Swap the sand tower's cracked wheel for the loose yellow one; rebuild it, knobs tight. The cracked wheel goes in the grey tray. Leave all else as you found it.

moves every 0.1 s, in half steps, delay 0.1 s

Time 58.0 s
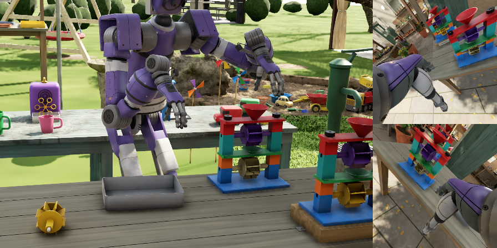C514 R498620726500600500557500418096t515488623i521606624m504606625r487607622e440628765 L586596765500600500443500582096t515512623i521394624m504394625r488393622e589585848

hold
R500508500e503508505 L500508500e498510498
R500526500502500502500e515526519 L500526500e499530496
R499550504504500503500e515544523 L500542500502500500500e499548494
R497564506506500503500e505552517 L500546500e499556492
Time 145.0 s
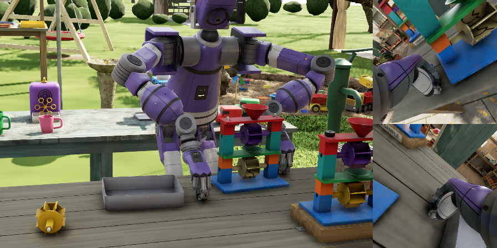C514 R521659648500600502537502407020t515527624i524563626m506562625r490543556e457572705 L596659716504600500463501593020t515472624i524438625m506436625r489457556e641575775

Rt500499500i500501500 Lt500501500
Rt500499500i500502500m500502500 Lt500502500i500498500m500498500
Rt500498500i500503500m500503500 Lt500502500i500497500m500497500
Rt500495500i500507500m500508500r500499502 Lt500506500i500493500m500494500r500501502
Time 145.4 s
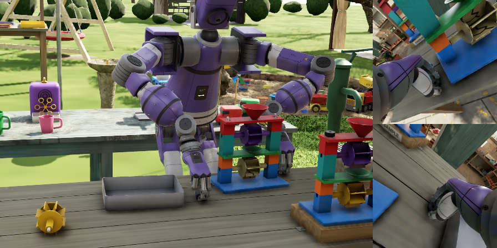C514 R521659648500600502537502407024t515525624i525565626m506564625r490543556e457572705 L596660716504600500463501593025t515474624i525436625m506434625r489457556e641576775

Rt500491500i499511500m500512500r500499505 Lt500507500i500490500m500491500r500501505
Rt500494500i499508500m500509500r500497506 Lr500501505
Rr500498506 Li499495500r501501506
Rr500499505 Lr501501505
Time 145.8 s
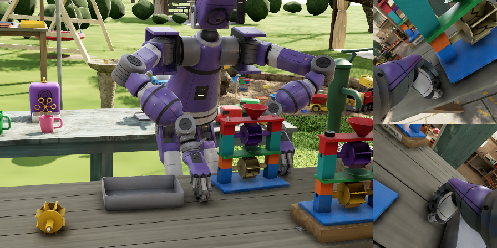C514 R521660648500600502537502407042t514518624i524575626m506575625r490540562e457572705 L596660716504600500463501593040t515481624i524426625m506425625r490459562e641576775

hold
Rr500500502 L500498498r500501502
hold
hold
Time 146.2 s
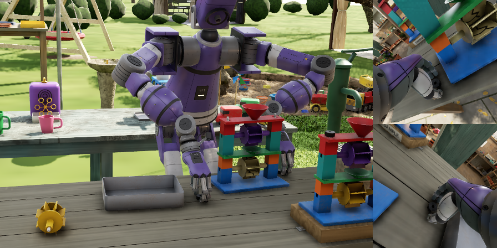C514 R521660648500600502537502407042t514518624i524575626m506575625r490540566e457572705 L596660716504600500463501593041t515481624i524425625m506425625r490460566e641575775

hold
R500486500 L498486500e500488498
R502470500t501498500i500503500m500503500 L498468500500500502500t500501500i500499500m500499500e505478505
R504442503t501492500i500508500m500508500 L502442498496500510500e518466527
R507422507t500487500i500513500m500513500 L505418497493500521500e528460553
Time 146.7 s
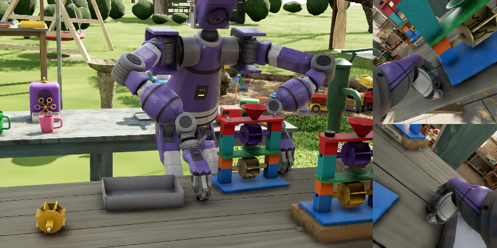C514 R521656648500600502537502407045t515517624i524577626m506577626r490540566e456568705 L596655715503600500463501593042t515482624i524425625m506424625r490460566e643571777

R516402515500500498500t500484500i500516500m500516500 L509400491489500531500e533450572
R523398524t500483500i500517500m500517500 L515394484487502534500e530456582
R528394529503500496500t500483499i500513500m500517500 L520392477486502536500e524460581
R532398531t500488498i500510498m500512499 L520396475486500536500e517466572
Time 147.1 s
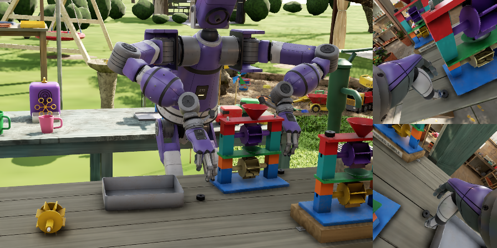C514 R524636651501600502537501407086t515497625i524598626m506597626r490540566e452558706 L598635713481598492463501593043t515482624i524424625m506424625r490460566e649562792

R535398534501500496500i500505498 L521404471487500534500
R537400536m500502500e503452507 L520420473489500531500
R539400536500500498500e507446507 L516440478492500523500
R542400539503500496500 L511456481493500517500
